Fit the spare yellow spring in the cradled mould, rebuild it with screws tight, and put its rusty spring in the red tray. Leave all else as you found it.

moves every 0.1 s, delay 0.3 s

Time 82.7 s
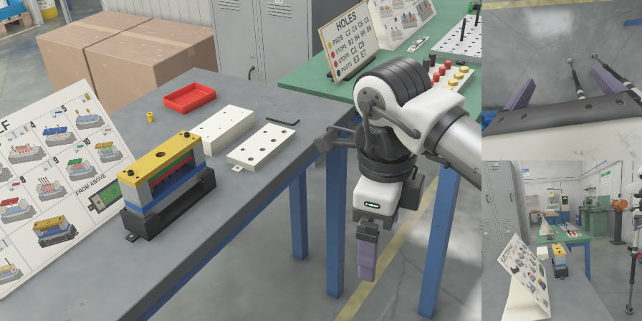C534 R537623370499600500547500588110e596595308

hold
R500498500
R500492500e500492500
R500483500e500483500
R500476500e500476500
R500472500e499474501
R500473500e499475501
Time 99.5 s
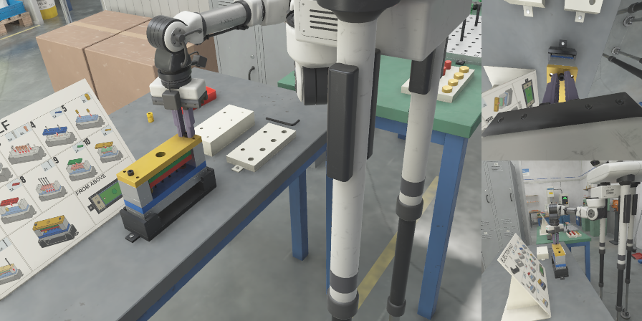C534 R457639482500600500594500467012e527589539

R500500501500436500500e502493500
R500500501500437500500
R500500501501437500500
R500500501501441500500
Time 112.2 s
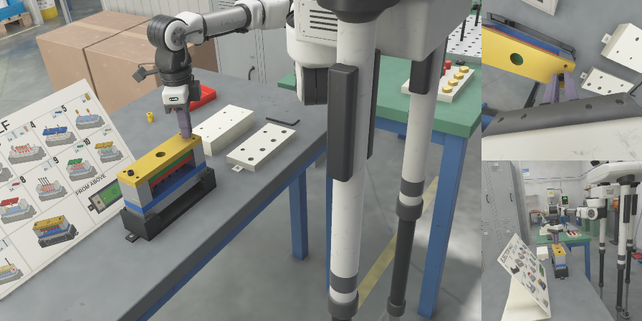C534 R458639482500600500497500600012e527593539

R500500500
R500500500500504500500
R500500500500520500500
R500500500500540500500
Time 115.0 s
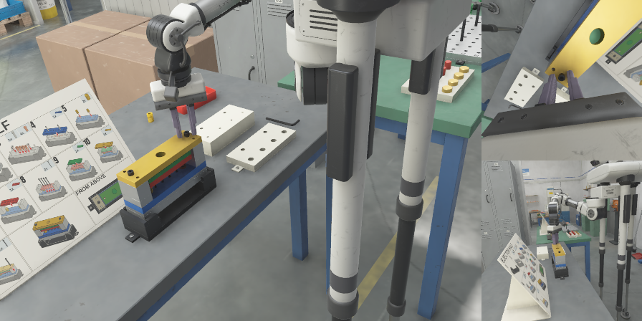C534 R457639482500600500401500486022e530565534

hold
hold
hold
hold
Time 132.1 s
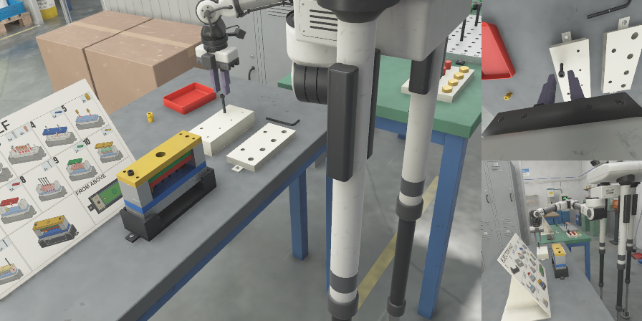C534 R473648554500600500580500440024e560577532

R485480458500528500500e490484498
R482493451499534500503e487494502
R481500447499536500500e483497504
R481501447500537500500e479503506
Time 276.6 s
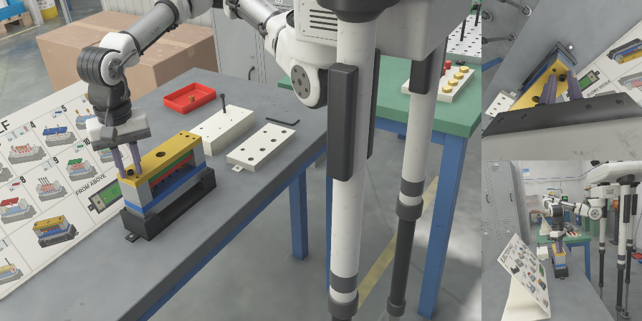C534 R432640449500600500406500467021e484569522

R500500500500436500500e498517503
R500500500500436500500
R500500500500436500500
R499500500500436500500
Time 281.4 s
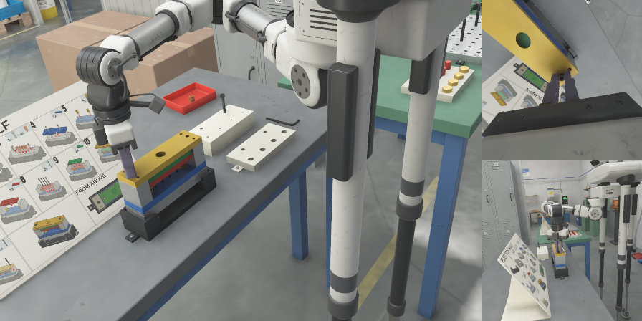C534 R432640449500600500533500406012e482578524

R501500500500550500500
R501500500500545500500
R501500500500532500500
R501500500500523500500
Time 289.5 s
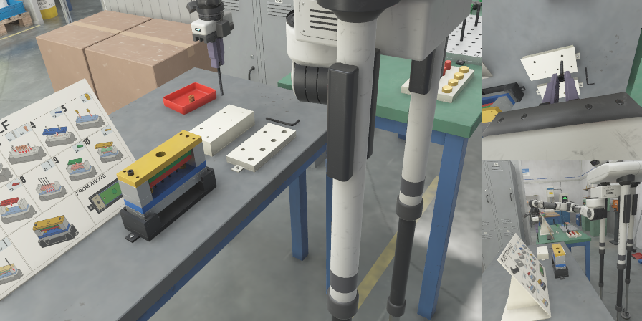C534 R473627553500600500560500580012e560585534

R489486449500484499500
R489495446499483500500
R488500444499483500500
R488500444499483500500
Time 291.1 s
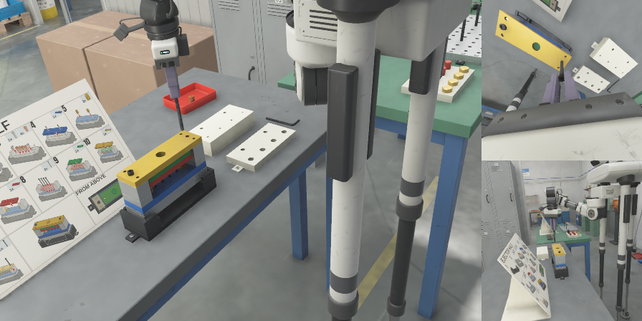C534 R455614482500600500486500599012e527569535

hold
R501501500
R502502501
R503504501
R504504501
R504504500
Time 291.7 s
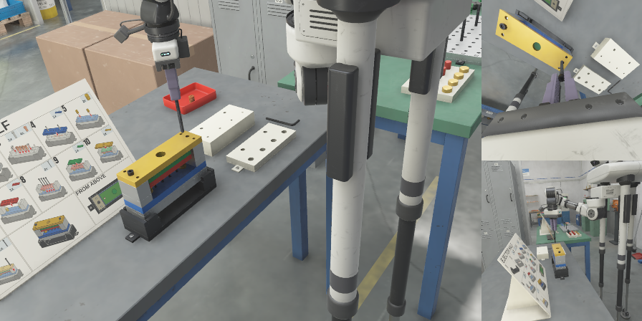C534 R455615482500600500486500599012e527569536

R503504500
R502505500
R501505500
R500505500
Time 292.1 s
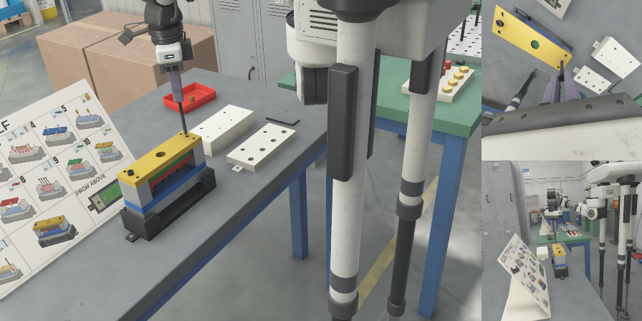C534 R457617482500600500486500599012e528570536

R500505500
R500505500
R500504500
hold
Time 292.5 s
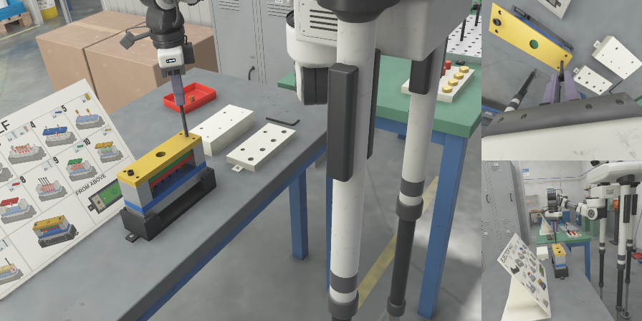C534 R457619482500600500487500599012e529571536

hold
hold
R500506500
R500512500
R500520500
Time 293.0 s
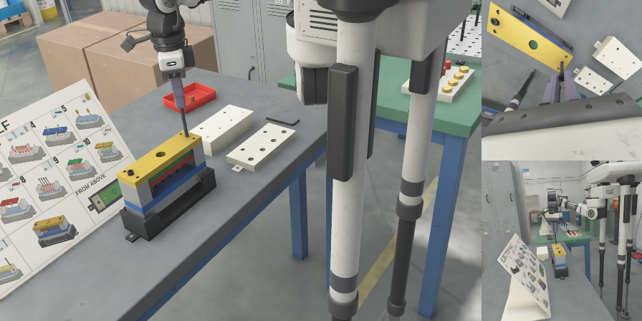C534 R457620482500600500487500599012e529572536

R500524501
R500527501
R500527501
R500523500
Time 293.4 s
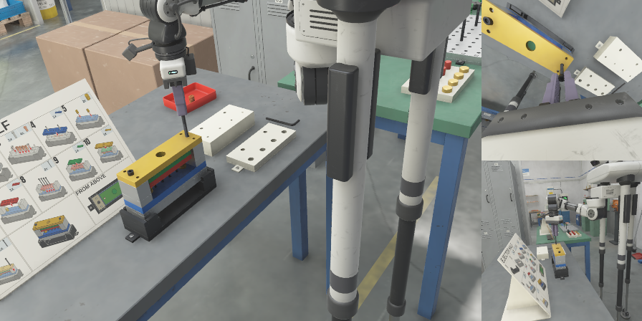C534 R457626482500600500486500599012e528574537

R500518500
R500512500
R500508500501503500500
R500504500501520500500
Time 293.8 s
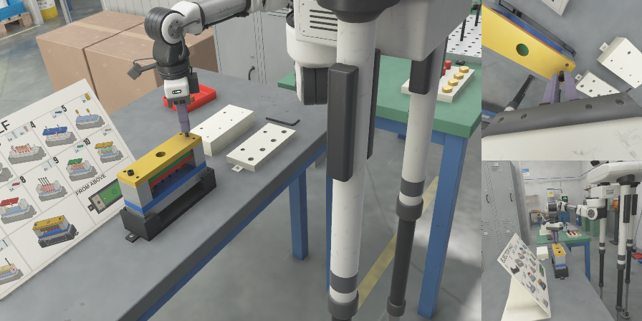C534 R457636482500600500487500599012e528580538

R500501500500540500500
R500501500500555500500
R500501500500561500500
R500501500500564501500
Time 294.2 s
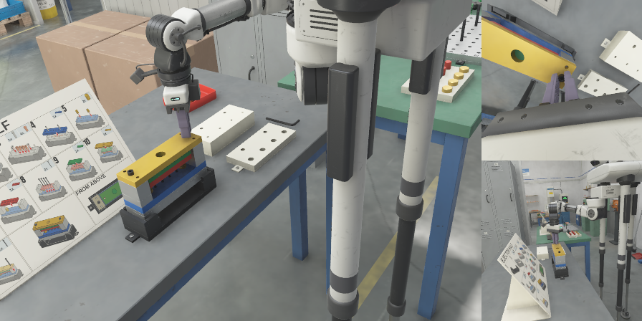C534 R457639482500600500496500600012e528580538

R500501500500565501500e503479495
R500501500500565500500
R500501500500565500500
R500501500500564500500
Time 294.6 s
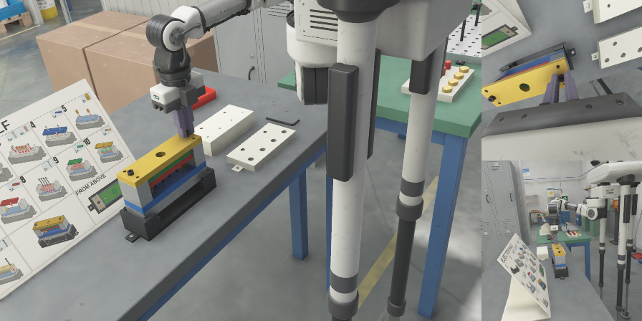C534 R457639482500600500578500563012e529575537

R500501500500564501500e500494497
R500501500500564501500e500501499
R500501499500564500500
R500501499500564500500e499500500
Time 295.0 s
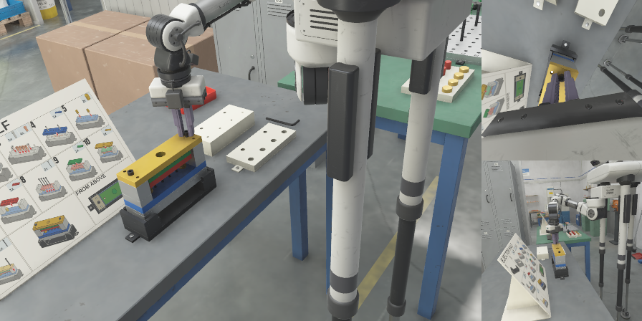C534 R457639482500600500598500479012e529566535

R500501500500564500500e500502501
R500501500500564500500e500499500
R500501500501564500500e498503501
R499501500501564500500
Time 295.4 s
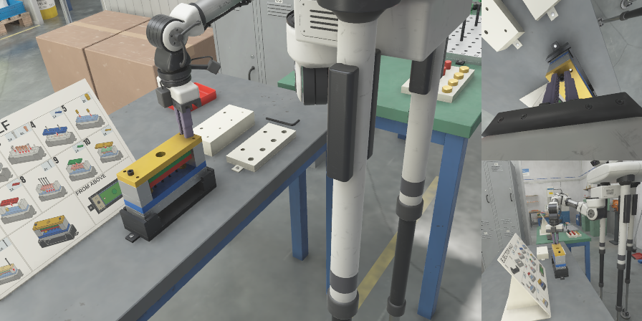C534 R457639482500600500544500410012e529565534

R499501500500564501500e501497499
R500501500500564501500e500503500
R500501500500564500500
R500501500500564500500e499504501
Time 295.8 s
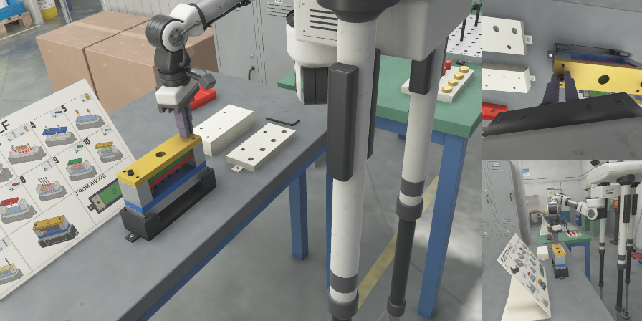C534 R457639482501600500468500405012e529566535

R500501500501564500500e499504502
R500501500500560500500
R500501500500552500510
R500501500500532500509
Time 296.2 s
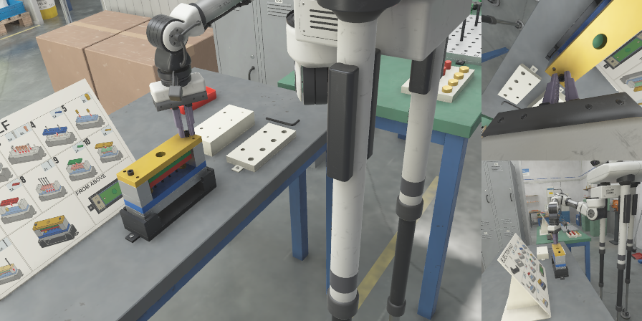C534 R457639482500600500403500477012e530565534

R500501500500513500500
hold
R500500500500497500500
R500500500500479500500
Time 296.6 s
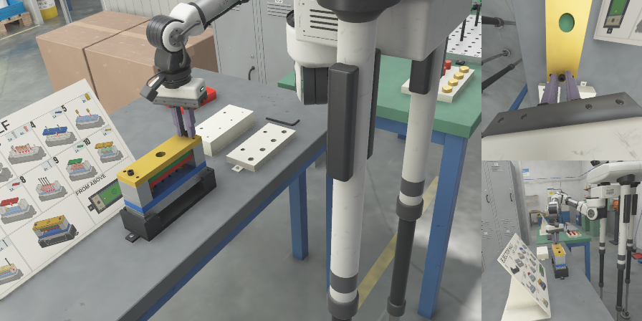C534 R457639482500600500407500536022e529563534

R500500500500460500500
R500500500500445500500
R500500500500439500500e499520506
R500500500500437500500
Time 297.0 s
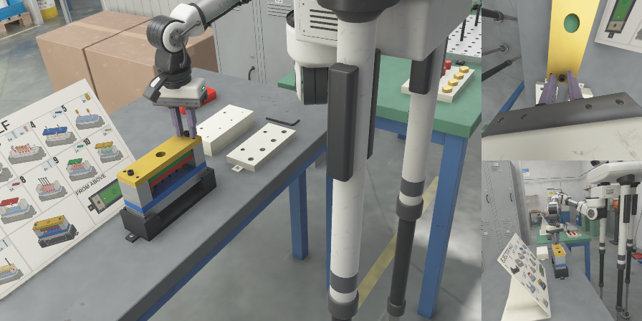C534 R457639482500600500402500519021e530563534

R499500500500436500500
R500500500500436500500
R500500500500436500500
R500500501500436500500e498518503
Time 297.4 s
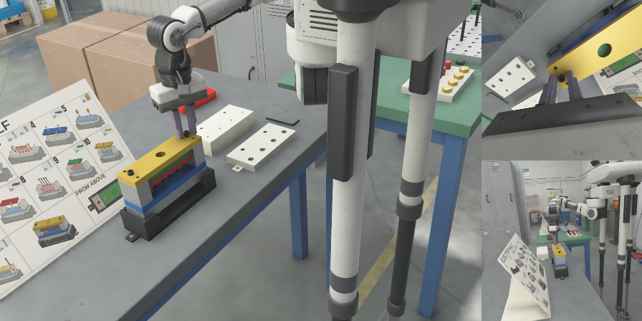C534 R457639482500600500421500439021e529571536

R500500501500436500500
R500501500500436500500
R500501500500436500500
R500500500500436500500
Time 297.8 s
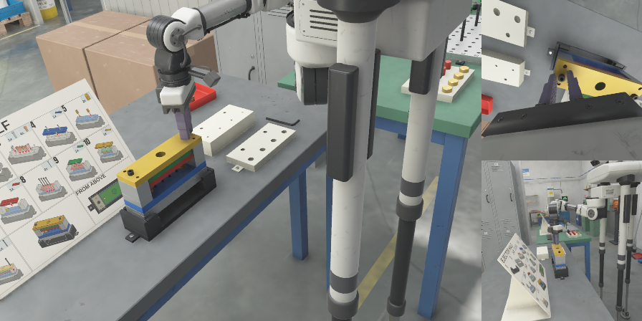C534 R457639482500600500498500400021e529577538

R500500500500436500500e497515501
R500500500500436500500
R500500500500436499500
R500500500500436499500
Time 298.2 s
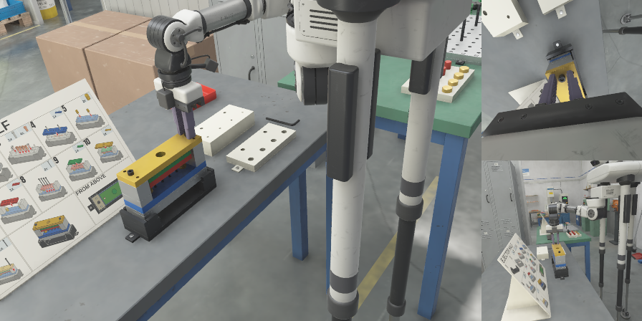C534 R457640482500600500577500436021e528583539

R500500500500436500500
R500500500500436500500e497514500
R500500500500436500500
R500500499500436500500e499503500
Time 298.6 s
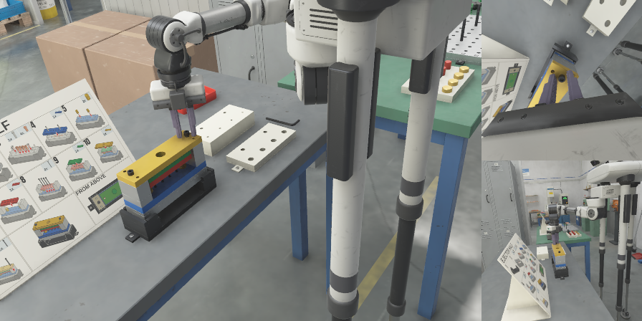C534 R457640482500600500598500521021e527588539

R500500500500437500479e501489499
R500500500500441500500
R500500500500448499500
R500500500500467500500
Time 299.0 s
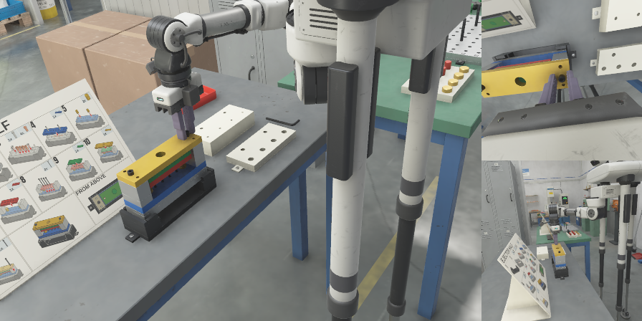C534 R457639482500600500545500589021e527593539

hold
hold
hold
hold
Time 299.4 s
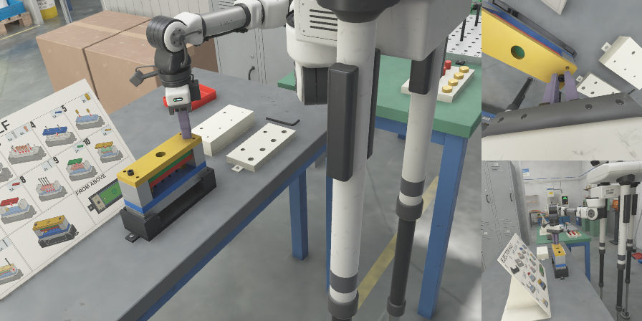C534 R457639482500600500487500599012e527592539

hold
R500500500500520500500
R500500500500541500500
R500500500500556500500
R500500500500560500500
R500500500500563500500
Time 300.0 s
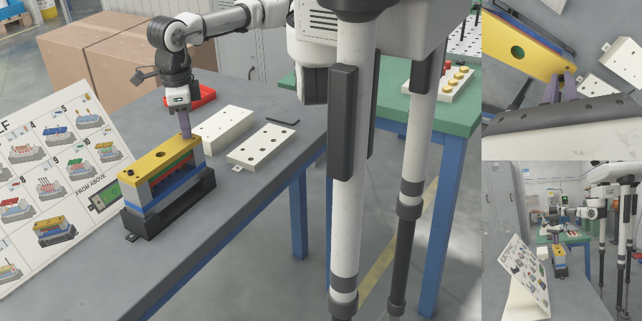C534 R457640482500600500495500600012e527591539

R500500500500563500500
R500500500500564500500
R500500500501564500500
R500500500501564500500e501488499
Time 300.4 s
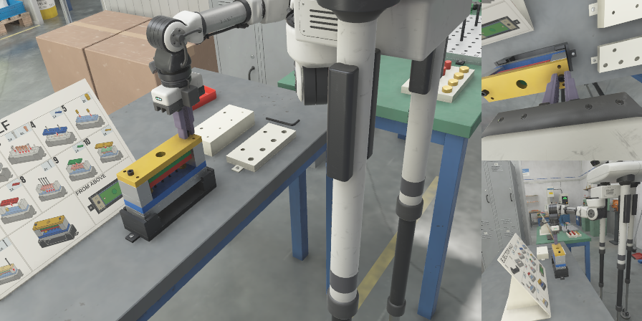C534 R457640482500600500570500572012e528586539

R500500500500563501500
R500500500500563501500
R500500500500563500500
R500500500500564500500
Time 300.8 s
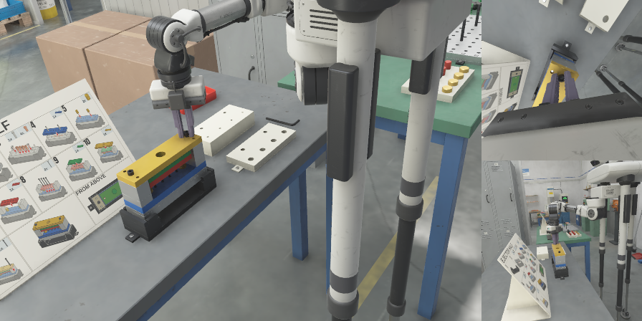C534 R457640482500600500600500501012e528581538

R500500500501564500500
R500500500501563500500
R500500500501563500500e500483496
R500500500500564501500
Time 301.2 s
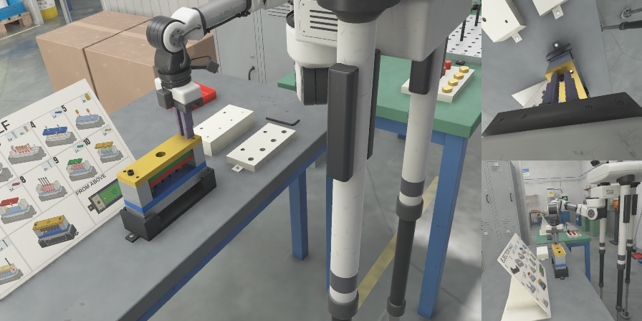C534 R457640482500600500555500417012e529575537

R500500500500564501500
R500500500501563500500e500490497
R500500500500563500500e498501499
R500500500500563500500
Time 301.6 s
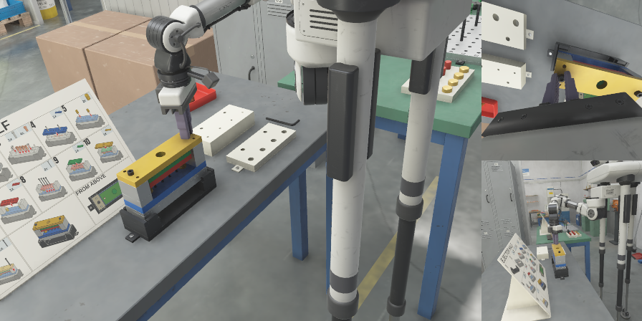C534 R457640482500600500470500405012e529568535

R500500500500563500500e499504501
R500500500500559500500e500505502
R500500500500552500510
R500500500500533500509
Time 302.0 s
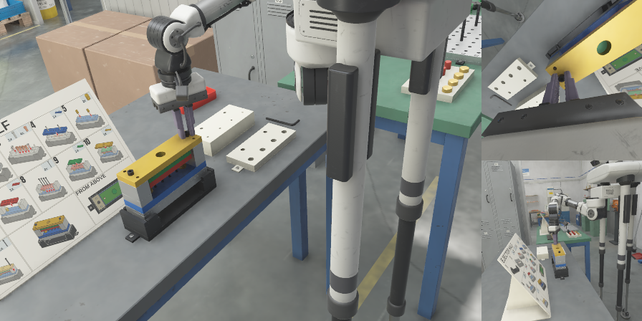C534 R457640482500600500407500463012e529565534

hold
hold
R500500500500496500500
R500500500500479500500
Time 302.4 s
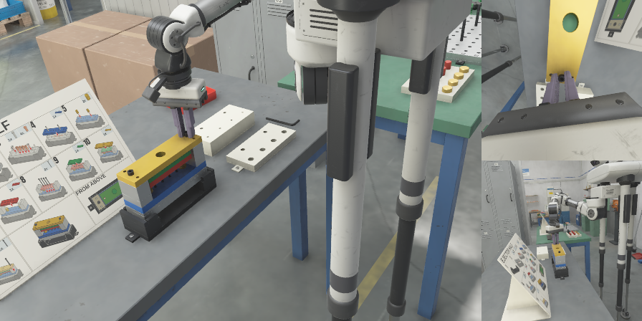C534 R457640482500600500405500531013e529564534

R500500500500460500500e500515505
R500500500500446500500
R500500500500440500500
R500500500500437500500
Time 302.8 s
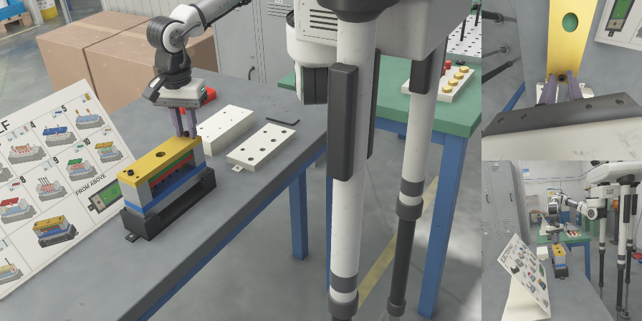C534 R457640482500600500403500523021e529565534

R500500500500436500500
R500500500500436500500e498519504
R500500500500436500500
R500500500500436500500
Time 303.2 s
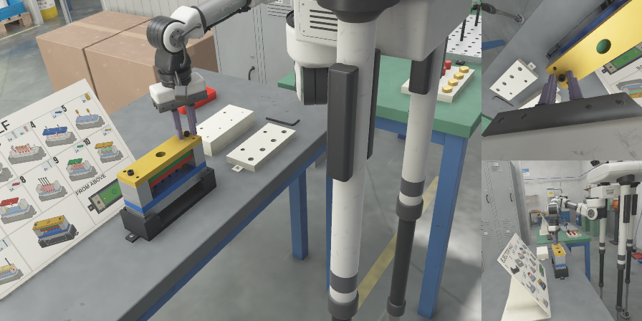C534 R457640482500600500411500455021e529572536

R500500500500436500500
R500500500500436500500
R500500500500436500500e497516501
R500500500500436499500
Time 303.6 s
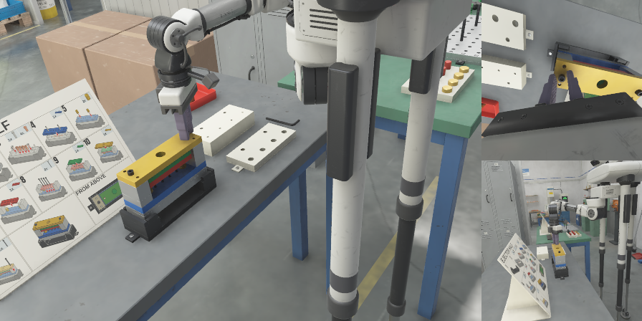C534 R457640482500600500491500400021e529579538

R500500500500436499500
R500500500500436500500
R500500500500436500500
R500500500500436500500
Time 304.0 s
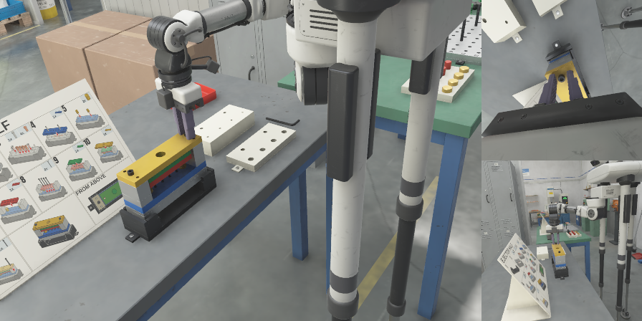C534 R457640482500600500572500431021e528585539

R499500500500436500500
R500500500500436500500e498513500
R500500500500436499500
R500500500500436499500e500493500
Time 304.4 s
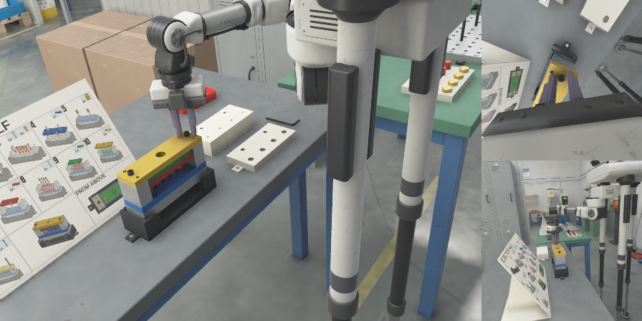C534 R457640482500600500599500513021e527589539

R500500500500437499479
R501499500500441500500
R500500500500448500500
R500500501500467500500
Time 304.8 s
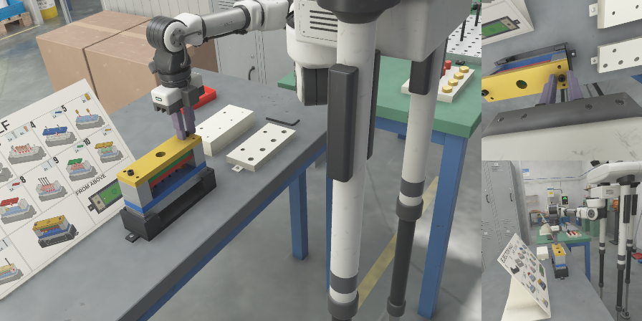C534 R457640482500600500552500586021e526592539

hold
R500500500500498500500
hold
hold
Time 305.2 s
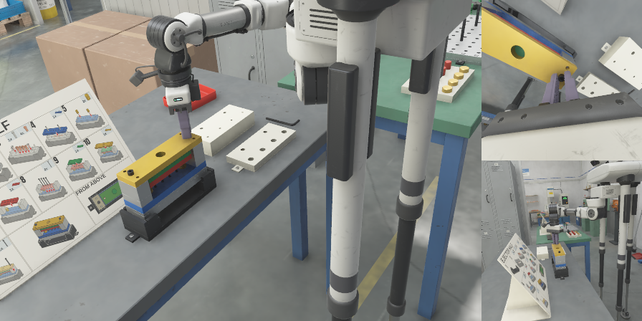C534 R457639482500600500488500599013e527593539

hold
R500500500500520500500
R500500500500542500500
R500500500500556500500
R500500500500561500500
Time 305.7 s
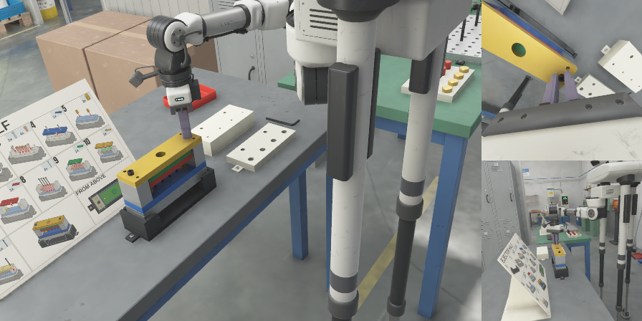C534 R457639482500600500484500599012e527593539

R500500500500563500500
R500500500500564500500
R500500500500564500500
R500500500501564500500
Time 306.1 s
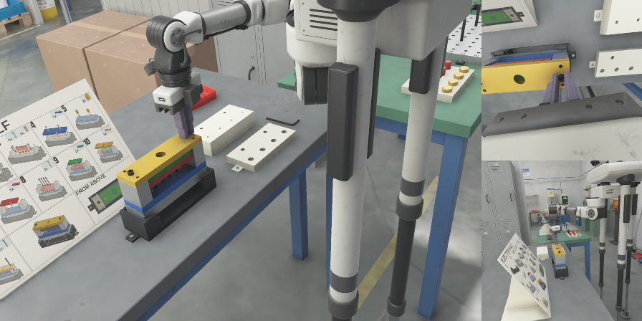C534 R457639482500600500559500581012e527589539

R500500500501564500500
R500500500501564501500
R500500500500564501500e503488498
R500500500500564501500
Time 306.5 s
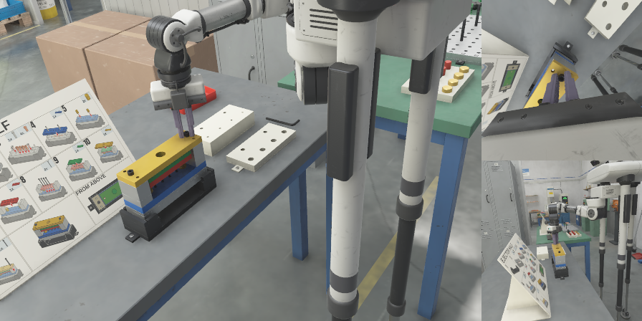C534 R457640482501600500600499504012e528583538

R500500500500564500500
R500500500500564500500
R500500500500564500500
R500500500501564500500e501485497
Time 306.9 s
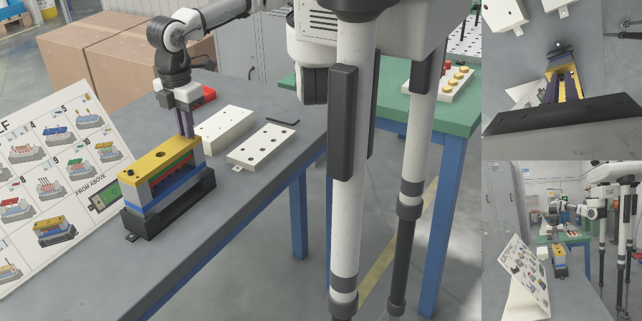C534 R457640482500600500566500425012e529577538

R500500500501564500500
R500500500501563500500
R500500500501563501500e501483495
R500500500501564501500e500499500
